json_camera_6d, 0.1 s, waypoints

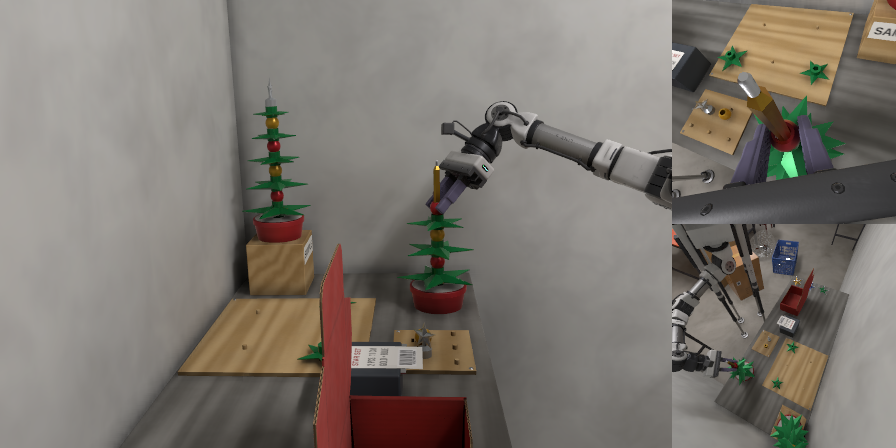R 207 -39 1385, -62 78 -10, -39 -20 90, 29. Base. Camera 512, -4 -97 -24
{"arm": {"position": [0.207, -0.039, 1.385], "rotation": [-0.677, -0.596, -0.431, -0.394, -0.201, 0.897], "gripper": 0.029}, "base": [0.000, 0.000, 0.000]}

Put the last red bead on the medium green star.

{"arm": {"position": [0.207, -0.039, 1.385], "rotation": [-0.675, -0.592, -0.441, -0.406, -0.201, 0.892], "gripper": 0.044}, "base": [0.000, 0.000, 0.000]}
